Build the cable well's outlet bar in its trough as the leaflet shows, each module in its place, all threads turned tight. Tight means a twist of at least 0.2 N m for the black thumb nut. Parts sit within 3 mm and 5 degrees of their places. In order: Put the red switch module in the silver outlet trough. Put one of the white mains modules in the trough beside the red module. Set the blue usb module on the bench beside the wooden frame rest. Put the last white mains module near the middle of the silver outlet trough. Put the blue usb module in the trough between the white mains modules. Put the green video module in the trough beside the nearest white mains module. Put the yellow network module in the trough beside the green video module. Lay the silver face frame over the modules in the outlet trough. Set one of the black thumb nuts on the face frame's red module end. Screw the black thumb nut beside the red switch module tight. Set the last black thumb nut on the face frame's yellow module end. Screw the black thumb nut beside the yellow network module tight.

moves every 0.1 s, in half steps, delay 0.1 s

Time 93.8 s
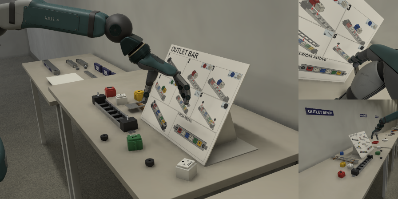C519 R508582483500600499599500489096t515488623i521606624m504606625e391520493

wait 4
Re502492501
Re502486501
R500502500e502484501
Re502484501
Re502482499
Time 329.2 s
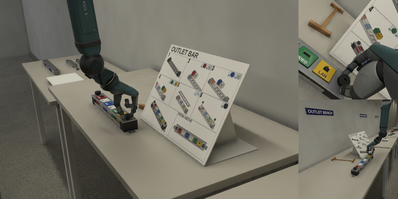C519 R476611533497600507590500543011t509529623i518565626m506545562e440472505

R501500498t503482500i499517500m500499505
Rt505475500i498528499m500498507
Rt505480501i498520500m500499508
Ri498509499m500500506
Rt502497500m500500505
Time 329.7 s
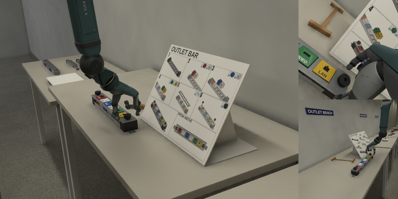C519 R476611532496600507591500542047t514504624i516590625m506544571e440472505

R500496500i499499500
R498478499497492497500
R494458498491486495500
R485440494489484495500
R477428487491486495500
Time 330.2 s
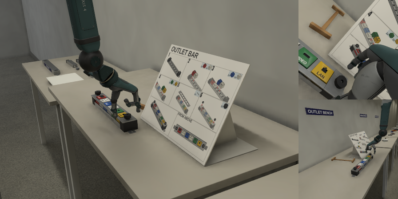C519 R475605532498600503588500548047t515504624i515589625m506543574e437464504

R465422477
R458424473
R461438476
R474456482
R486478490
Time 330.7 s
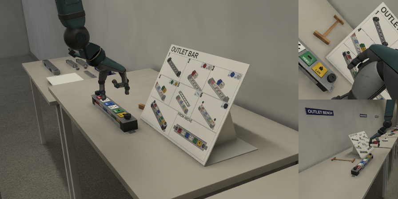C519 R466587526500600500585500552047t515504624i515589625m506543574e427447498

hold
hold
hold
hold
hold
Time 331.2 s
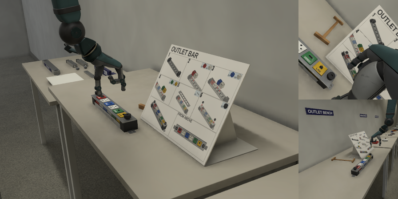C519 R465585525500600500585500552047t515504624i515589625m506543574e427447498

hold
hold
hold
hold
hold
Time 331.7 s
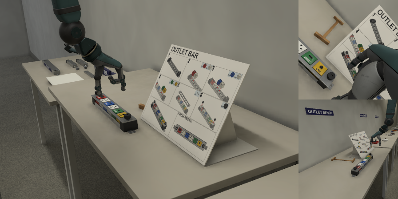C519 R465585525500600500585500552047t515504624i515589625m506543574e427447498

done
